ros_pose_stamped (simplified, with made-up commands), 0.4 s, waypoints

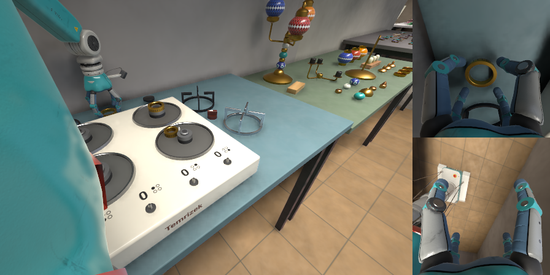R 304 -369 347, 1 1 -100, -49 -87 -1, 126, tips 0 -73 123, 72 0 123, 0 72 123, -72 0 123. L 206 744 25, -1 -1 -100, 71 -71 0, 70, tips 0 41 123, 42 0 123, 0 -42 123, -42 0 123. Base. Head 52 38. Camera 130 68 339, 49 62 -61, 78 -62 0
right_pose: {position: {x: 0.3035, y: -0.3687, z: 0.3472}, orientation: {x: -0.967, y: 0.255, z: -0.004, w: 0.004}}
right_gripper: {position: 0.1261}
right_thumb: {thumb_x: 0.0000, thumb_y: -0.0726, thumb_z: 0.1232}
right_index: {index_x: 0.0724, index_y: 0.0000, index_z: 0.1233}
right_middle: {middle_x: 0.0000, middle_y: 0.0724, middle_z: 0.1233}
right_ring: {ring_x: -0.0724, ring_y: 0.0000, ring_z: 0.1233}
left_pose: {position: {x: 0.2057, y: 0.7443, z: 0.0248}, orientation: {x: 0.924, y: 0.381, z: -0.005, w: 0.002}}
left_gripper: {position: 0.0698}
left_thumb: {thumb_x: 0.0000, thumb_y: 0.0415, thumb_z: 0.1230}
left_index: {index_x: 0.0418, index_y: 0.0000, index_z: 0.1233}
left_middle: {middle_x: 0.0000, middle_y: -0.0417, middle_z: 0.1229}
left_ring: {ring_x: -0.0416, ring_y: 0.0000, ring_z: 0.1229}
base: {forward: 0.0000, left: 0.0000, turn_left: 0.000}
head: {pan: 0.902, tilt: 0.659}

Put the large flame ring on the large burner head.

right_pose: {position: {x: 0.3033, y: -0.3687, z: 0.3473}, orientation: {x: -0.967, y: 0.255, z: -0.004, w: 0.004}}
left_pose: {position: {x: 0.2061, y: 0.7443, z: 0.0117}, orientation: {x: 0.924, y: 0.382, z: -0.001, w: 0.000}}
left_gripper: {position: 0.0656}
left_thumb: {thumb_x: 0.0000, thumb_y: 0.0395, thumb_z: 0.1230}
left_index: {index_x: 0.0398, index_y: 0.0000, index_z: 0.1233}
left_middle: {middle_x: 0.0000, middle_y: -0.0397, middle_z: 0.1229}
left_ring: {ring_x: -0.0396, ring_y: 0.0000, ring_z: 0.1229}
base: {forward: 0.0001, left: 0.0000, turn_left: 0.000}
head: {pan: 0.900, tilt: 0.658}
